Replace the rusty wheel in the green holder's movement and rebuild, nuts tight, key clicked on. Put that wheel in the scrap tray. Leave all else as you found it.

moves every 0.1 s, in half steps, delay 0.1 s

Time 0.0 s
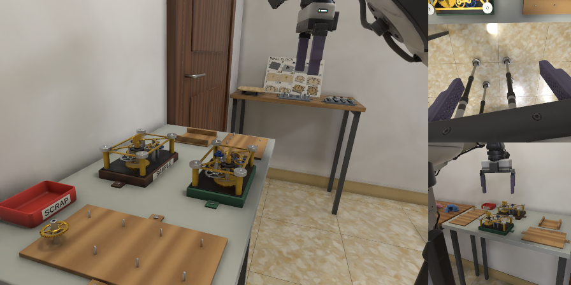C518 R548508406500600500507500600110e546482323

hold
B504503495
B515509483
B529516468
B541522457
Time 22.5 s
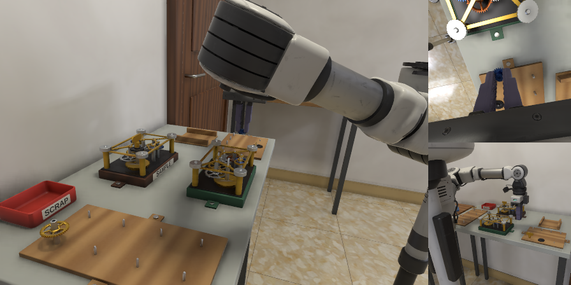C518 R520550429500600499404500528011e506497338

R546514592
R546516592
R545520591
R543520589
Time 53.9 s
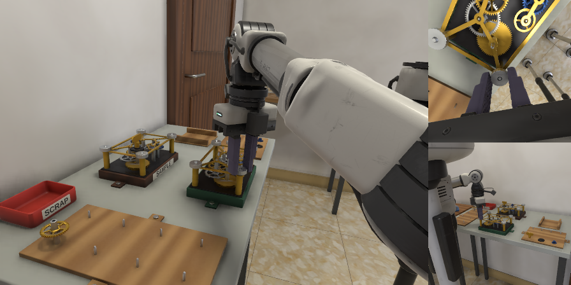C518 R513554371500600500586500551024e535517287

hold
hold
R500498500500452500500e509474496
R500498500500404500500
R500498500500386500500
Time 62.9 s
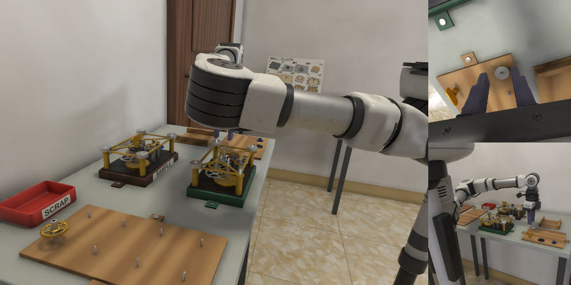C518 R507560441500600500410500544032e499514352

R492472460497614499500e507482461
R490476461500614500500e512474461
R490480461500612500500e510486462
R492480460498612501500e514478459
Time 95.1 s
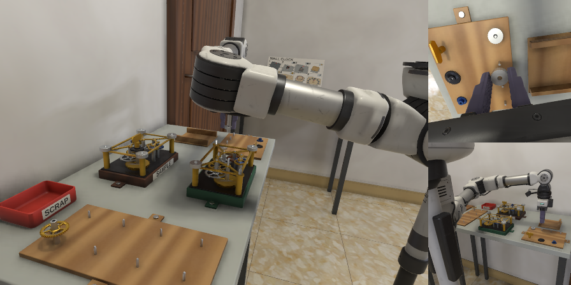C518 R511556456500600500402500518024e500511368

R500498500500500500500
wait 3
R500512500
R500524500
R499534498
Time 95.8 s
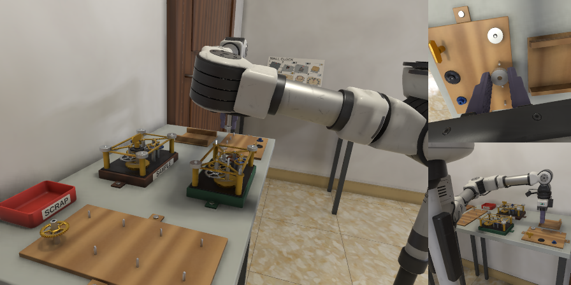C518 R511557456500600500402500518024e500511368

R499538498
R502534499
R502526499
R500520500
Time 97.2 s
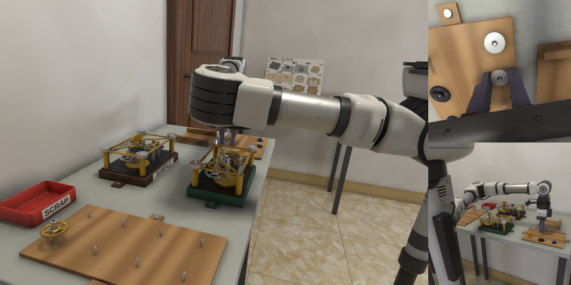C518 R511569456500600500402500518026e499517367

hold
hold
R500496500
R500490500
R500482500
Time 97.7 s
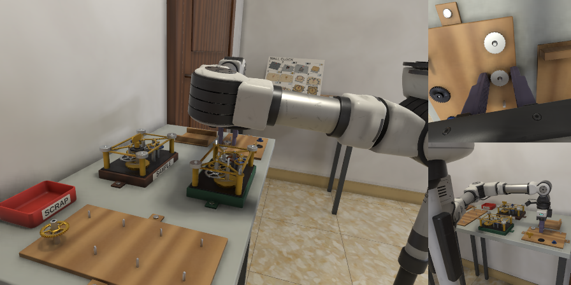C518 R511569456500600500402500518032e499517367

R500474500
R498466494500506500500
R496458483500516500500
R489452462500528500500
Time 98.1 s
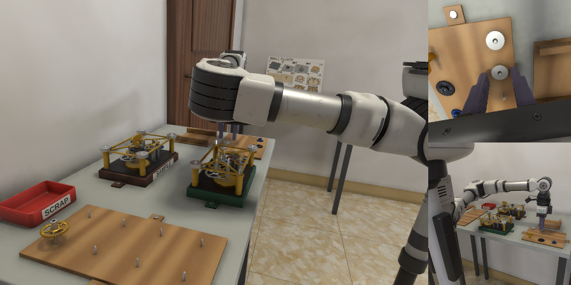C518 R511564456500600500402500520032e499515367

R483452436500544500500
R477458416500560500500e507470418
R476464408497570499500e510476408
R475470403497576499500e517476404
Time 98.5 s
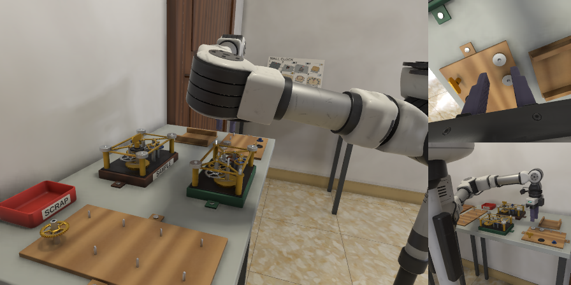C518 R508554443500600501413499550032e500510354

R474478401499582498500e522484401
R474482401500586500500e530478402
R476486400498588501500e534486404
R475486399498586501500e541486407
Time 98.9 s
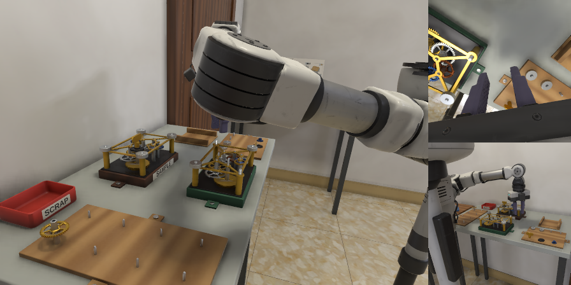C518 R502549422500600501456499590032e505506333

R475490399499584498500e543498410
R473494400497578499500e548496414
R473498400497572499500e552498419
R474500401497562499500e554494427
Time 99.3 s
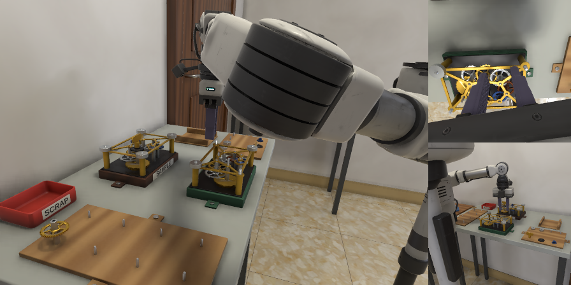C518 R497547400500600501516500599032e514504313

R477506409500550500500e556494433
R482512427500532500500
R488516450
R492514474
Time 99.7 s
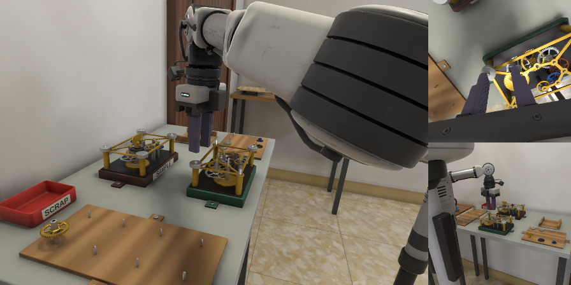C518 R492548381500600501551499586032e525504299

R496506491498500501500
hold
hold
hold
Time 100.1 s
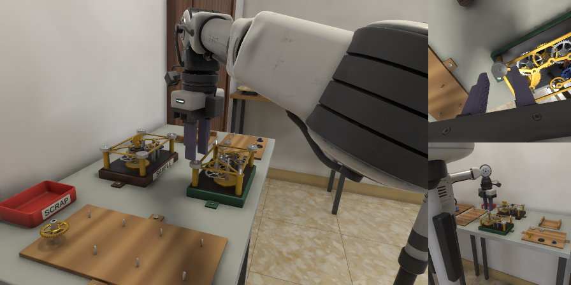C518 R491550378500600500552500586032e527506296

hold
R500512500
R498522501
R498524501
R498520501500500500480
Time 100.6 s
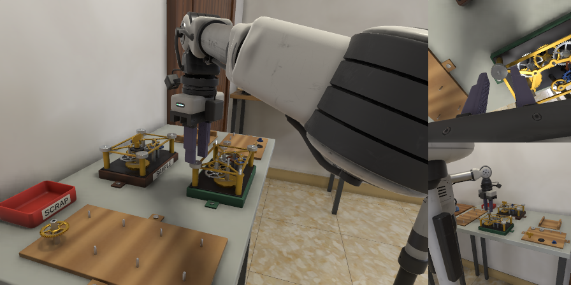C518 R491552378500600500552500586032e527507296

R500512500
hold
hold
hold
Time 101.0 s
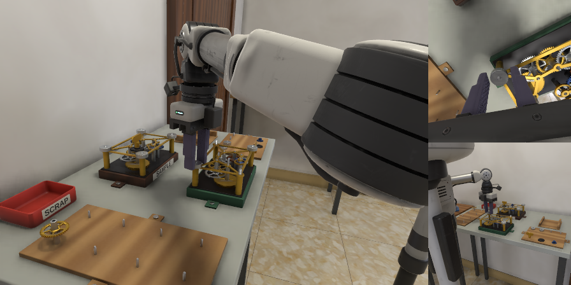C518 R491555378500600500552500586029e526508296

hold
R500500500500492500500
R500500500500452500500
R500500500502410499500
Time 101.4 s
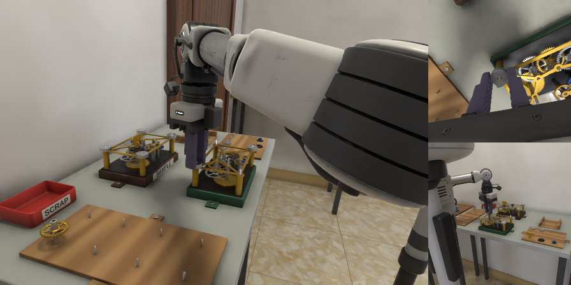C518 R491555378500600500550500587023e526508296

R500500500502388499500
R500500500500384500500e512458504
R500500500500382500500
R500500500501382502500
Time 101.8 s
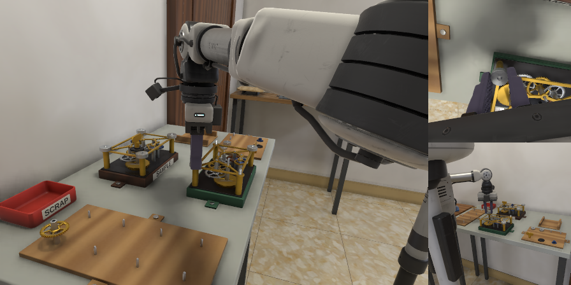C518 R491555378500600500477500597023e528501297

R501500502501384502500e507482500
R501500502501384502500e503494501
R499500503501384502500e502498499
R499500503501384502500e500500500
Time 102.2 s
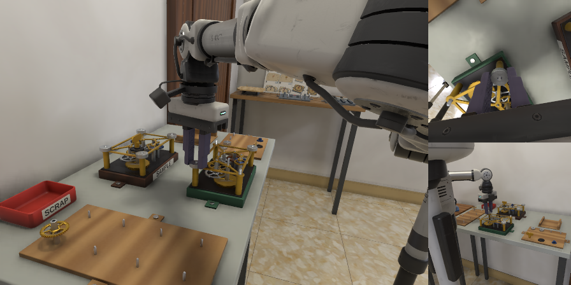C518 R491555378500600499411500546023e530496297

R498500501501384502500e501504497
R498500501501384502500e501504497
R498500501501384502500e504494499
R498500501501384502500e501504497
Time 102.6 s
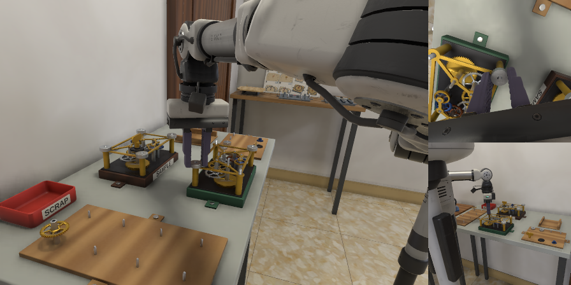C518 R491555378501600500407501462023e530496297

R498500501501384502500
R498500501499384503500e499502498
R498500501499382503500e500500500
R498500501501382502500e497508499
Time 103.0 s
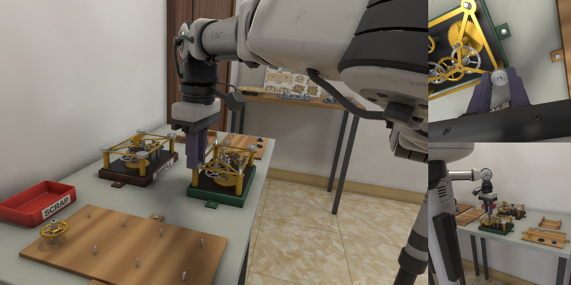C518 R491555378501600500468500405023e530496297

R498500501501384502500e502500499
R498500501501384502500e500502500
R498500501501384502500e501498502
R498500501500384500500e497504502
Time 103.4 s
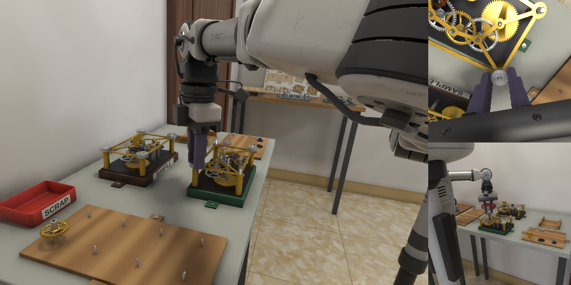C518 R491555378500600500552500415023e530496297

R498500501500384500500e499504498
R498500501500390500510
R500500500500430500507
hold
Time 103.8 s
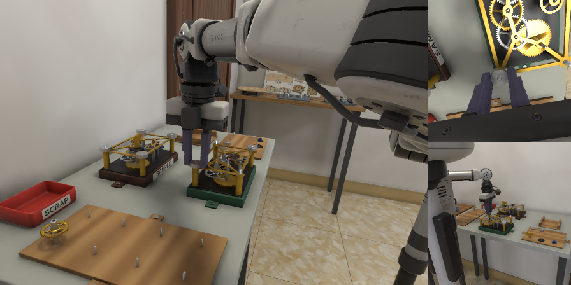C518 R491554378500600500598500482023e530495297

hold
hold
hold
R499500498498508501500
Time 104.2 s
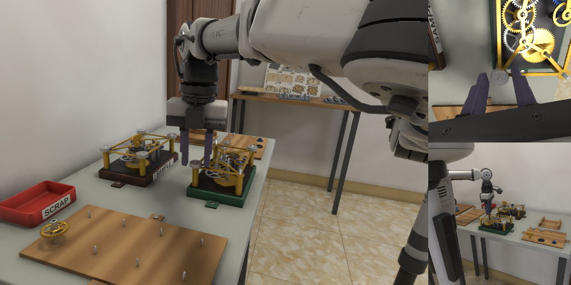C518 R491554378500600500600500493031e531494297

R500500500498548501500
R500500500500592500500e488538493
R500500500500612500500
R498500501500616500500
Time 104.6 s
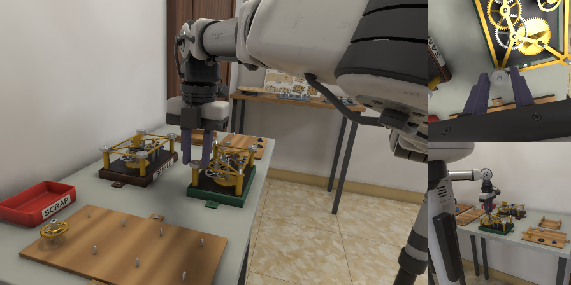C518 R491554378500600500591500459030e530498297

R501500502500618500500
R500500500500618500500e486542500
R500500500500618500500
R500500500500618500500
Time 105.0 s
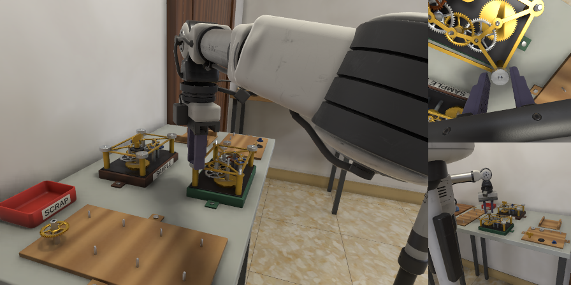C518 R491554378500600500528500404030e527506296

R500500500498616501500e497508502
R500502500498616501500e499496503
R500500500500618500500
R500500500499618498500e500498500
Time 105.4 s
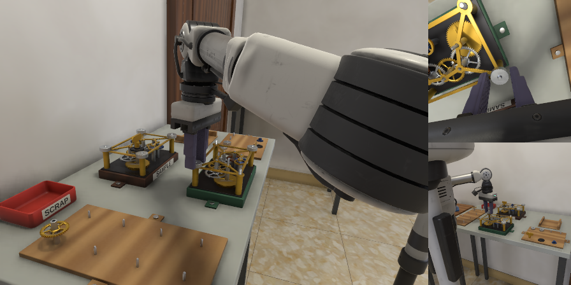C518 R491554378500600500445500417030e526510296

R500500500500618500500e501494502
R500500500500618500500e500500500
R500500500500618500500e502496499
R500500500500616500500
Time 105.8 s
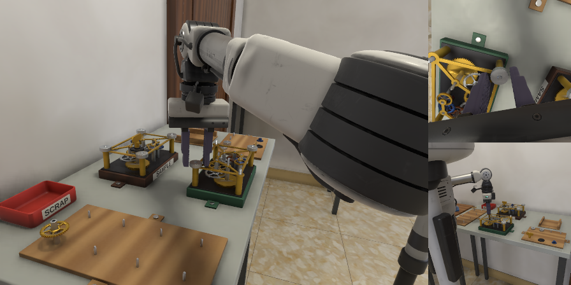C518 R491554378500600500401500489030e526510296

R500500500498616501500e498502501
R500500500500618500500e501492502
R500500500500618500500
R500500500500618500500e500502500
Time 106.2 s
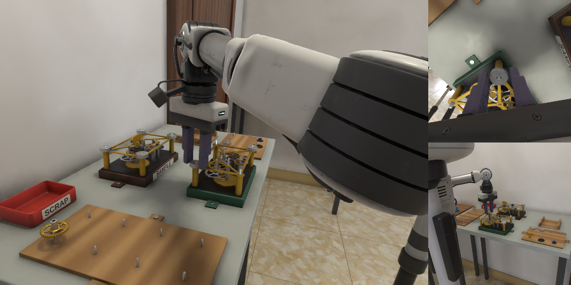C518 R491554378500600500428500569030e526509296

R500500500498618501500e501494502
R500500500498616501500
R500500500499616498500e498498501
R500500500499610498489e501488502
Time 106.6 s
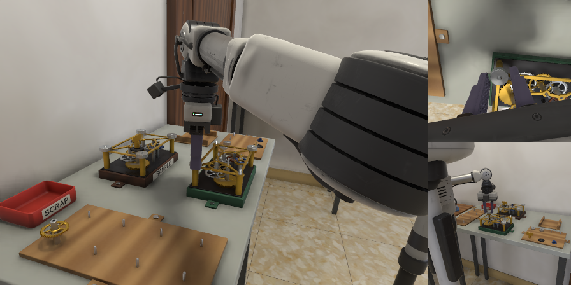C518 R491554378500600500506500600030e526511296

R500500500500570500500
R500502500500526500500
hold
hold
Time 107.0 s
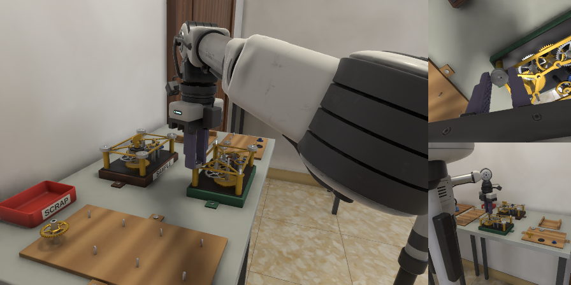C518 R491555378500600500556500583024e526510296

hold
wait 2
R500500500500452500500
R500500500500402500500
R500500500500384500500
